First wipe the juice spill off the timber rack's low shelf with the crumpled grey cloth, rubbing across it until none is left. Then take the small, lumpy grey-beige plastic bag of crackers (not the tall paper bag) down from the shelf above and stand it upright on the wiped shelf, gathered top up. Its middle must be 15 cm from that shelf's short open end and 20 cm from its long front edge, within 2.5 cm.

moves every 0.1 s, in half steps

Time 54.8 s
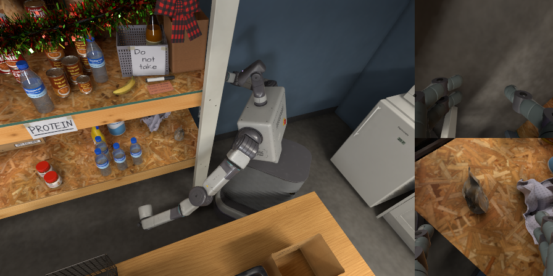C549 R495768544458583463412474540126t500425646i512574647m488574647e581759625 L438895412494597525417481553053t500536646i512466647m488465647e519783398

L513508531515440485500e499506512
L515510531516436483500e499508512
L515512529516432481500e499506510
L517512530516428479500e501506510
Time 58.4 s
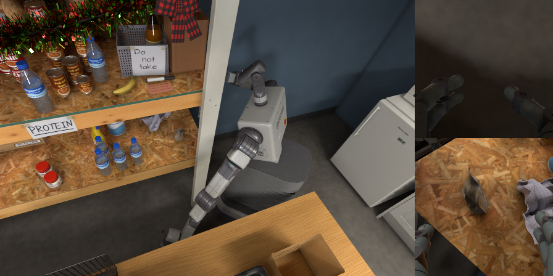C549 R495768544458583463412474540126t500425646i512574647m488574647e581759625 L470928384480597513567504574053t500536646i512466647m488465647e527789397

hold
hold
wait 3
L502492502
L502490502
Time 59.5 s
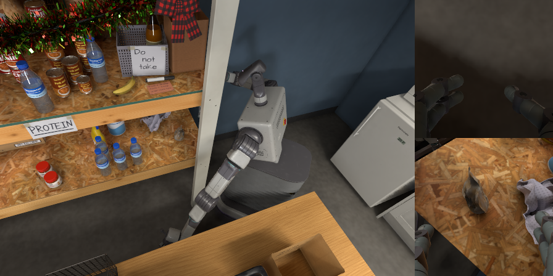C549 R495768544458583463412474540126t500425646i512574647m488574647e581759625 L470928384480597513568504574053t500536646i512466647m488465647e527788396

L524498504498500496500
L546502506495498491500
L571506510491498487500
L591508514489498485500
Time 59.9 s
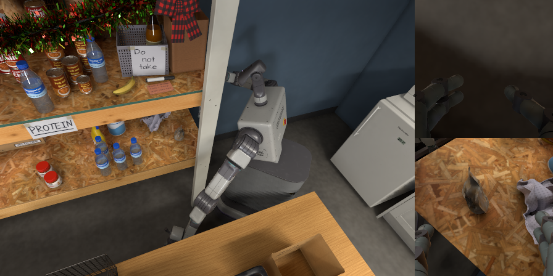C549 R495768544458583463412474540126t500425646i512574647m488574647e581759625 L481930385487599508567502574053t500536646i512466647m488465647e526784392

L603510515489500483500
L605512515489500483500
L609514518490498481500
L609514516488498481500
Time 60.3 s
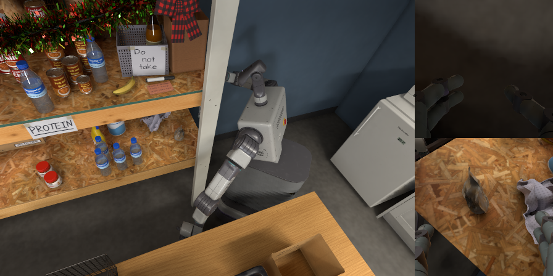C549 R495768544458583463412474540126t500425646i512574647m488574647e581759625 L503933388500600501566500575053t500536646i512466647m488465647e526781388

L605514515487498483500e501506506
L607514516489498483500e512512503
L611514516490498481500e511516509
L607514518488500481500e507520517
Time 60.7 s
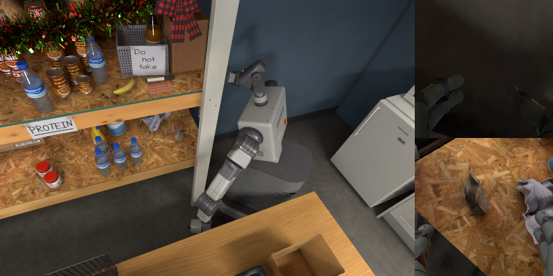C549 R495768544458583463412474540126t500425646i512574647m488574647e581759625 L525937391512599493565497576053t500536646i512466647m488465647e528783389

L605514517488500481500e506524523
L609516516488498481500e514528523
L607514516487498483500e522530522
L605514517487498483500
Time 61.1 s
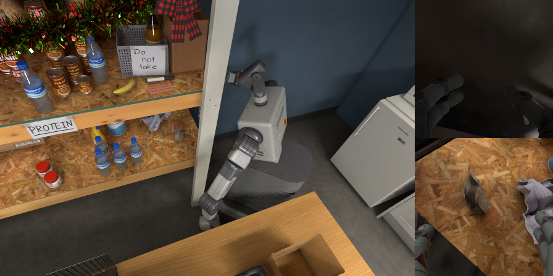C549 R495768544458583463412474540126t500425646i512574647m488574647e581759625 L548941395526595484564495577053t500536646i512466647m488465647e531788392

L603514517489498483500
L605516517490498481500
L601516515489498483500
L593514514489500485500e524536542
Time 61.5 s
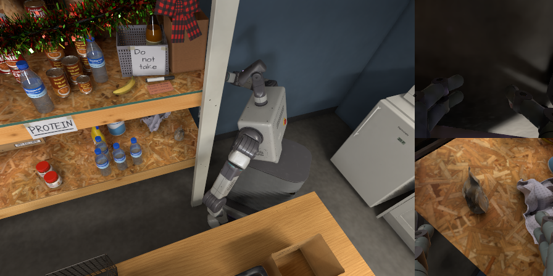C549 R495768544458583463412474540126t500425646i512574647m488574647e581759625 L569944398538590478562493578053t500536646i512466647m488465647e537796399

L573508511491500487500
L555506511493500489500
L528502502
L512500503
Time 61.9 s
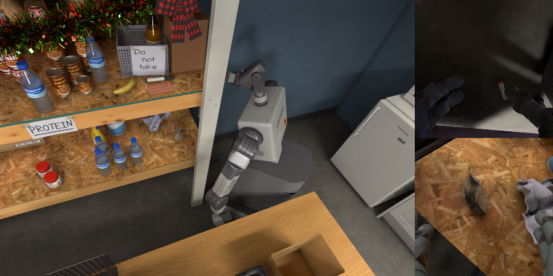C549 R495768544458583463412474540126t500425646i512574647m488574647e581759625 L579946399543587474562492578053t500536646i512466647m488465647e541800405

hold
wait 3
L498500498
hold
hold
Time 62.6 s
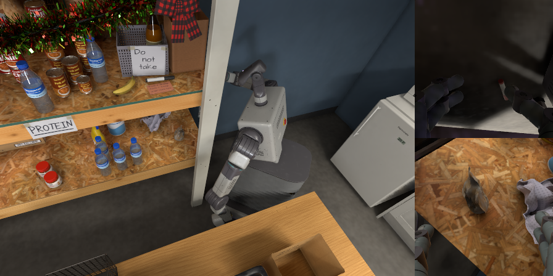C549 R495768544458583463412474540126t500425646i512574647m488574647e581759625 L579946399543587474562493578053t500536646i512466647m488465647e541801405

hold
R502502500 L504500500e509504495
R500518500e495514506 L508512499500500498500e531518473
R500540502498500498500e489534513 L512530495e546536456
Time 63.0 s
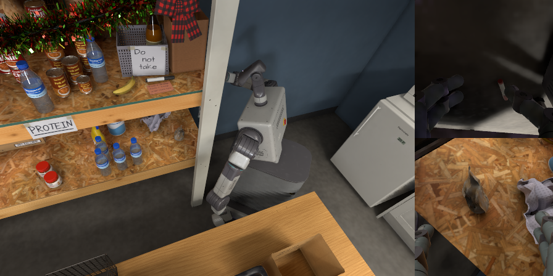C549 R495770544458583463412474540126t500425646i512574647m488574647e581760625 L580947399543586475562492578053t500536646i512466647m488465647e544802403

R500556502e482552517 L509546495498500498500e552552458
R500556502e480560516 L500552498e551558470
R502546498e479556514 L494550499e546554480
R504536498e477552512 L494544501e540548479
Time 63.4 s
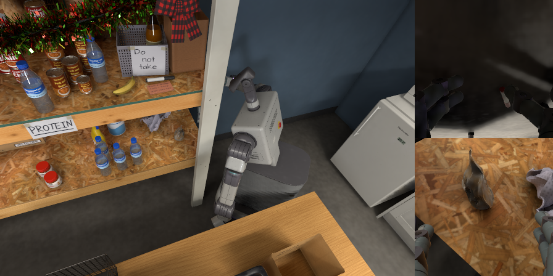C549 R495783544459583462412475541126t500425646i512574647m488574647e577772629 L581958398545585473562492578053t500536646i512466647m488465647e555813397

R504524498e473550512 L490536505502500504500e536542477
R504512498502500502500e469542511 L488524505e541532472
R504496498 L488510505502500504500e542518484
L490498503e526502496
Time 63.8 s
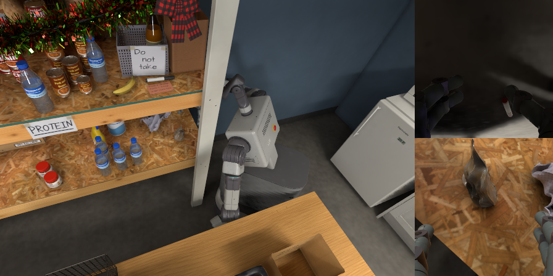C549 R495787544458583463412474541126t500425646i512574647m488574647e572780631 L580964399544586474562492578053t500536646i512466647m488465647e563820392

R504488498500500502500
hold
hold
hold
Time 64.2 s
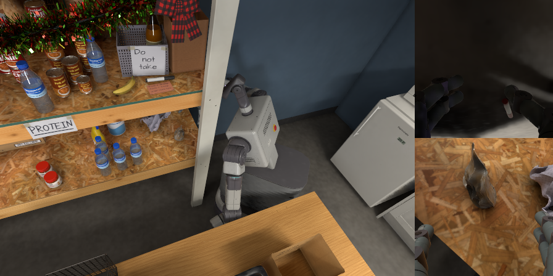C549 R495785544458582463413473541126t500425646i512574647m488574647e572779631 L579964399543587474562492578053t500536646i512466647m488465647e565820392

Le476500498
Le456500496
R502498500 Le450500500
Le452500502
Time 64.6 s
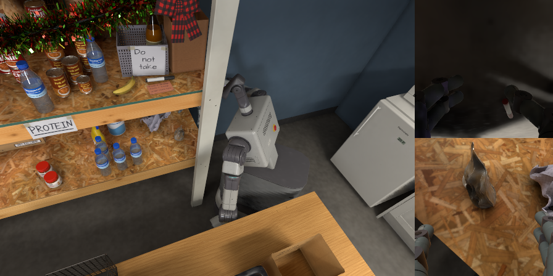C549 R495786544458582462413474541126t500425646i512574647m488574647e572779631 L579964399543587474562493578053t500536646i512466647m488465647e558820392

Le453500504
L502498500e455502506
Le455502510
Le457502512
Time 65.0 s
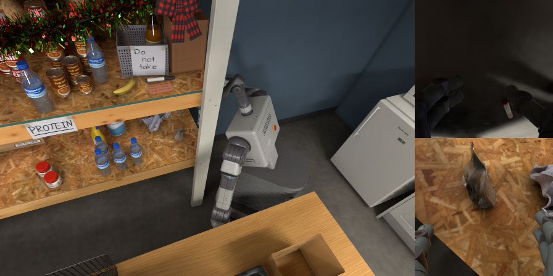C549 R495786544458582462413474541126t500425646i512574647m488574647e572779631 L579964399543587474562492578053t500536646i512466647m488465647e549819393

Le457502514
Le458502516
Le460502521
Le462504521
